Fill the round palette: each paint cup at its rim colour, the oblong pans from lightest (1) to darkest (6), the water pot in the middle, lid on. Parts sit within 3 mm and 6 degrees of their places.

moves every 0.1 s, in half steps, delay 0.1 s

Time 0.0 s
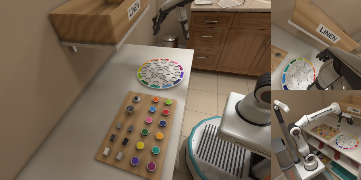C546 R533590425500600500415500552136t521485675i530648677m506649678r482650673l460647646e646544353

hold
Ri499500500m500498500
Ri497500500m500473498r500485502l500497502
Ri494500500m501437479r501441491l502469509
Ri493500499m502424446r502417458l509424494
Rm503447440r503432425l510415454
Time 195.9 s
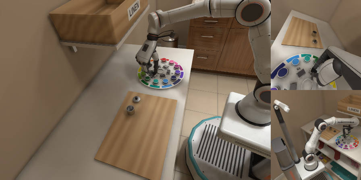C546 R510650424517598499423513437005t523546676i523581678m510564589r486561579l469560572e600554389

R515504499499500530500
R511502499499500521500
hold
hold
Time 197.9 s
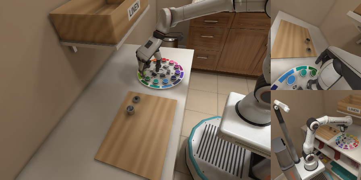C546 R502639408502600498411501454048t522518677i521613678m509561605r486556591l469556583e613546375

R453492403501526502500m500500501r500501502
R452496401500526504500r500501502
R450498402500528504500
R450502402499528503500
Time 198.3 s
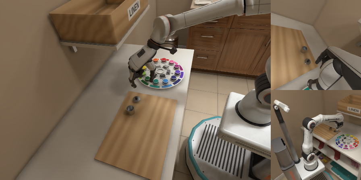C546 R492638388501600499404501472047t522519677i521614678m509561606r486557593l470556584e615545368

R450502402500526504500
R456504413500526504500
R462504425502524504500
R470506441501520502500
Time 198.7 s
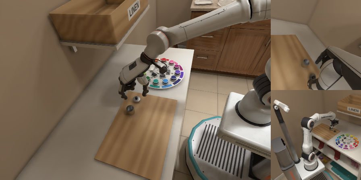C546 R481639368501600499400501492047t522519677i522614678m509562606r486557594l470556584e612546364

R479506455499514503500
R486506473499510503500
R492504484
R499502494
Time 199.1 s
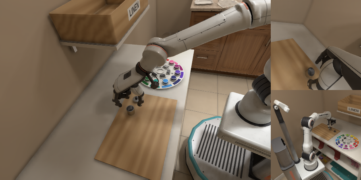C546 R477641359500600499400500502047t522519677i522614678m509562606r486557594l470556584e609547362

hold
R503498501
R503498501500502500500
hold
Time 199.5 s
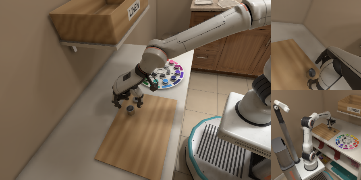C546 R476641359500600499400500503047t522519677i522614678m509562606r486557594l470556584e609547362

hold
hold
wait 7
R504520503t500506500i500494500
R504540504t500512500i500489500
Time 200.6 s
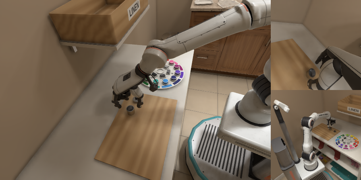C546 R476641359500600499400500503047t522519677i522614678m509561606r486557594l470556584e608547362

R504542504t500512500i500488500
R503522501t500511500i500488500
R504510500t500510500i500488500
Rt500509500i500495500
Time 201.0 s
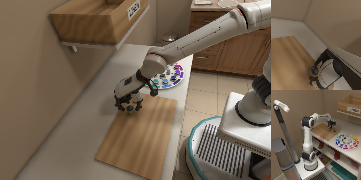C546 R477649359500600499400500503025t522533677i522599678m509561606r486557594l470556584e607547362

Rt500504500i500495500
Rt500501499i500496499
R501496502t500504498i500492498m500500497r500500498l500500498
R501492502t501508497i501489497m500499495r500500496l500500496
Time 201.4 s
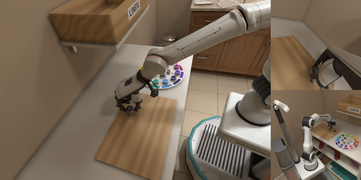C546 R477649359500600499400500503020t521537677i522595678m509561605r486557594l470556584e607547362

R503482501t501510498r500500496l501500496
R503470501m500500495r500500496l501501496
R504462503m500500495r500500496l501501496
R509466513500504500500m500500495r500500496
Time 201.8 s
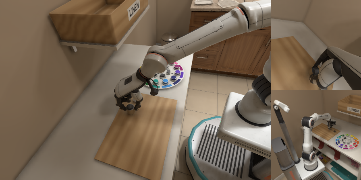C546 R477645359500600499400500503018t521537676i522593678m509561599r486557588l470557579e609547362

R517474525500510500500m500500496r500501496l500501497
R529480544500516500500m500500496r499501496l500501497
R538482561500522500500m500500496r499501496l500501497
R549484578500526500500
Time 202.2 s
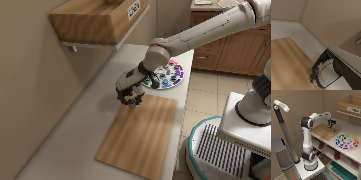C546 R481640366499600499401500512018t521537676i522593678m509561593r486558583l470558575e615545363

R554486589500526500500m500501497r500502497l500501498
R560488595500528500500
R559492594502528499500m500502498l500501499
R557496594504528498500m500502499r499502499
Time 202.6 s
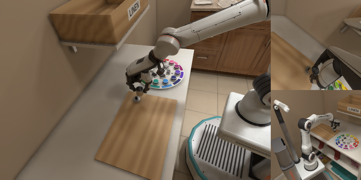C546 R493638385498600498405499532019t521537676i521593678m509562590r486559580l469559573e625543363

R558498596503528496500
R560500595501528497500
R559502594502528499500
R559504594504528498500
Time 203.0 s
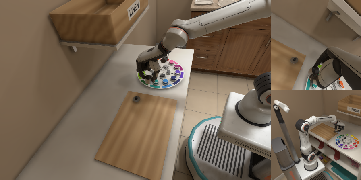C546 R505638405498600498414500551020t521537676i521593678m509564589r485561580l469560572e631543363

R556504593503528496500
R552508586501528497500
R544508574502526499500
R537508560504522498500
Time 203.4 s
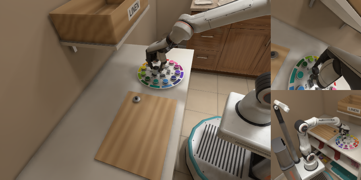C546 R516639424498600498426500568020t521537676i521593678m509564589r485561580l469560572e633543362

R528510546504518498500
R519514529504512498500
R510514515502506499500
R505508506
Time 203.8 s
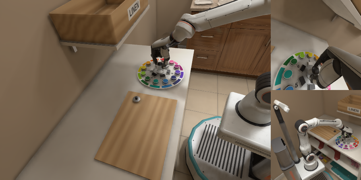C546 R522642433499600499435500576020t521537676i521593678m509564589r485561580l469560572e632543363

hold
R500498500502500499500
R500498500
hold
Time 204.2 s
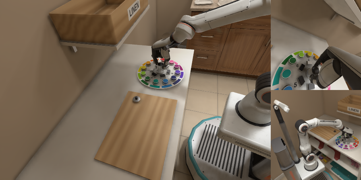C546 R522642433499600500435500576020t521537676i521593678m509564589r485561580l469560572e632543363

hold
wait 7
R499508498
R499518498
R500520500
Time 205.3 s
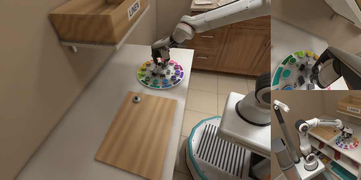C546 R521644433499600500435500576020t521537676i521593678m509564589r485561580l469560572e631543364

R500516500
R502514499
R502512499
hold
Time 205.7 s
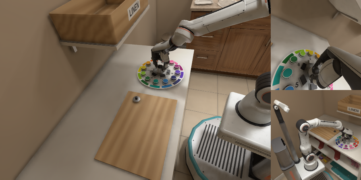C546 R521648433499600500435500576020t521537676i521593678m509564589r485561580l469560572e630543364

hold
hold
R502500499t501507499i501493499
Rt500502500i500498500
Rt500499500i500501500
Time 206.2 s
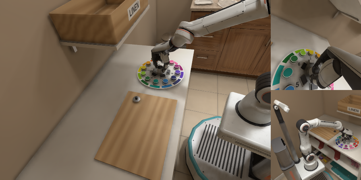C546 R521648433499600500435500576020t521537676i521594678m509564589r485561580l469560572e630543364

Rt500499500
R501490502t500498500i500502500
R501482502t500498500i500502500
R502470499t500498500
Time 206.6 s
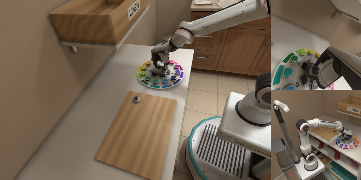C546 R521647433499600500435500576023t521535677i521596678m509564589r485561580l469560572e630543364

R501464497t500499500i500502500m500499504r500499502l500499502
R495468489500496500500i500502500m500498509r500499505l500500505
R487478480500492500500m500497511r500498505l501498505
R477486464500486500500i500501500m499499509r500498509l501497508
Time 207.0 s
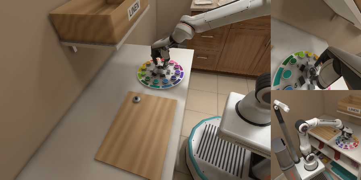C546 R520641432499600500434499575025t521534677i521598678m509562596r485560583l468559576e632543363

R466486450500478500500m499501507
R456486435498476501500m500500503r500499507l500500502
R449488425498474501500m500501503r500500503l501500502
R447492422498474501500r500500502
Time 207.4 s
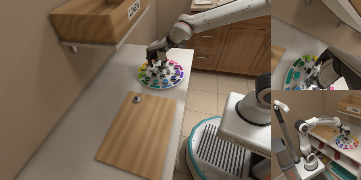C546 R512638420499600500423499564025t521534677i521600678m509561603r486557592l469556582e631543363

R446496420498474501500
R446498420498474501500m500500501l501499502
R446500420498472501500
R446502420498472501500
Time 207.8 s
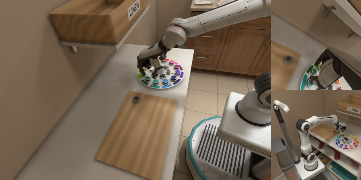C546 R500637403500600500412500547025t521534677i521600678m509562605r486557594l470555584e626543364

R448504423496474502500
R453506430497476504500
R458508440497476504500
R469512453496480502500
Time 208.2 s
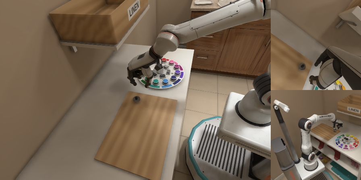C546 R489639386500600500404500529025t521534677i521600678m509562605r486557594l470555585e619544364

R477516464498484501500
R486522476498490501500
R492522488499494503500
R498514496
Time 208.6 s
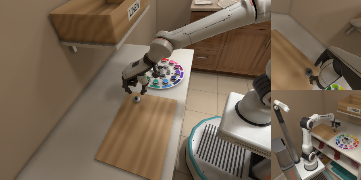C546 R484643379500600500402500519025t521534677i521600678m509562605r486557594l470555585e614545364

hold
R503498501
hold
hold
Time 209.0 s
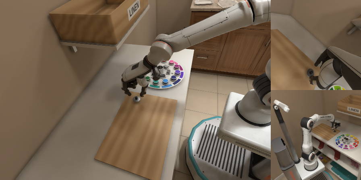C546 R484644379499600500402499518025t521534677i521600678m509561605r486557594l470555585e614545365

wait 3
R502514499t501506500i500494500
R500528500t500511500i500488500
R501528502t500512500i500487500
R501516502498500501500t500511500i501487500
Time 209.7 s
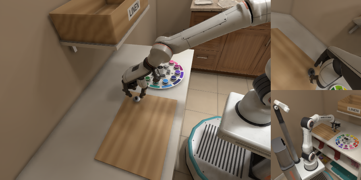C546 R484648379500600500402500518013t521541677i522591678m509562605r486557594l470555585e612546365

R503506501t500510500i501494500
Rt500504500i501494500
Rt500500499i500497499
Rt501502498i501494498m500500499r500500499l500501499
